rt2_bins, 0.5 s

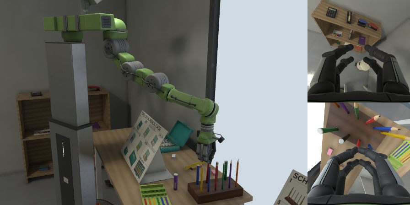R 90 -778 915, 0 -1 -100, -99 12 0, 0, tips 19 -7 147, 18 4 146, -18 6 147, -18 -6 147. L 379 622 1321, 42 61 -67, 90 -35 25, 25, tips 18 21 147, 18 -20 147, -18 -20 147, -18 20 147. Base. Camera -998 -1326 1489, 76 60 -24, 62 -78 0

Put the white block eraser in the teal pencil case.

0 128 128 147 128 128 128 255 128 132 126 128 124 126 128 124 126 128 132 126 128 127 128 128 128 128 204 128 128 128 128 128 128 128 128 128 128 128 128 128 128 128
